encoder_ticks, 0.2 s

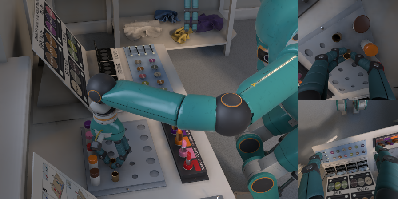R joints 137 55 -65 114 117 -100 4, 385 -49 256, 0 0 -100, 0 100 0, 126, tips 0 -75 146, 12 74 147, -12 74 147. L joints 95 68 -57 72 -95 93 6, 611 355 28, -5 1 -100, 94 -33 -5, 9, tips 0 13 145, 12 -12 147, -12 -13 146. Torso joints 317. Camera 518 1133 816, -1 -80 -60, -100 1 0
3608,2675,1306,3349,3383,910,2098,126,0,-75,146,12,74,147,-12,74,147,3128,2826,1399,2868,968,3106,2111,9,0,13,145,12,-12,147,-12,-13,146,317

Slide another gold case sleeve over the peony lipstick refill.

3608,2675,1306,3349,3384,910,2098,126,0,-75,146,12,74,147,-12,74,147,3132,2830,1401,2874,970,3112,2115,0,0,8,143,12,-7,145,-12,-9,144,317
